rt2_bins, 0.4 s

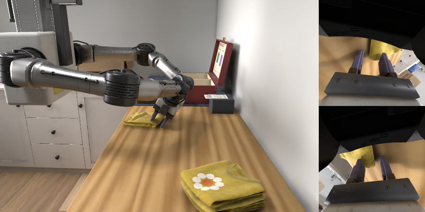R 494 -14 34, -49 12 -87, 84 -21 -50, 40. L 519 88 33, -48 12 -87, -84 21 50, 40. Base. Camera 573 -1026 427, -7 95 -31, 100 7 -1

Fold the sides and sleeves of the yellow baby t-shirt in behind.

0 127 128 123 128 128 128 145 128 129 123 128 128 128 145 128 128 128
